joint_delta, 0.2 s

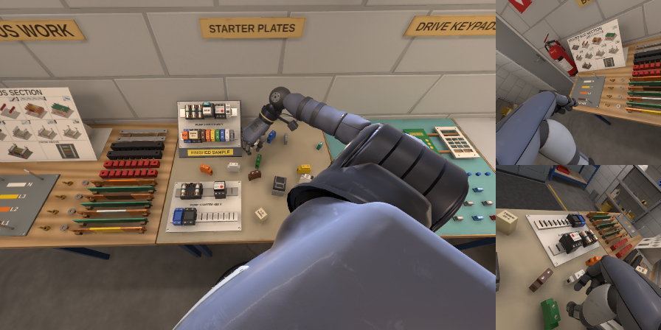R joints 3 56 -10 88 93 -75 -80, 417 -386 105, -1 1 -100, 23 97 1, 10, tips 15 29 124, 16 64 126, 7 44 74, -10 40 66, -21 39 60. L joints 43 60 -10 118 62 -101 30, 494 359 431, 0 0 -100, -100 0 0, 96, tips 15 12 123, 21 -106 124, 4 -106 125, -13 -107 122, -28 -104 102. Torso joints 911. Base. Head -44 57. Camera 100 -48 728, 39 -37 -84, -69 -72 0

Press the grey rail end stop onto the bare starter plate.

R457523554448525528496501t500500500i500501500m500500500r500500500l500500500 L500500500500499500500500 B500500500
